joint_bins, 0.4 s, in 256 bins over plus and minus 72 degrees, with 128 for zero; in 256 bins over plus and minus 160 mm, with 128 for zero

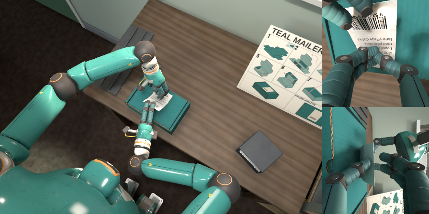R joints 68 33 -96 120 -28 -86 105, 450 30 122, 92 35 -17, 17 2 99, 16, tips 0 -18 146, 12 15 146, -12 15 146. L joints 75 25 -50 62 -98 93 124, 519 31 88, -19 -27 -94, 16 94 -30, 0, tips 0 4 144, 12 -2 146, -12 -3 145. Torso joints 483. Base. Camera 244 -221 1042, 23 22 -95, 50 -86 -8

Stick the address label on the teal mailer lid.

128 128 128 128 128 128 128 24 128 130 127 128 128 128 128 128 128 128 128 128 128 128 128 128 0 128 119 122 128 135 123 128 135 124 128 128 128 128
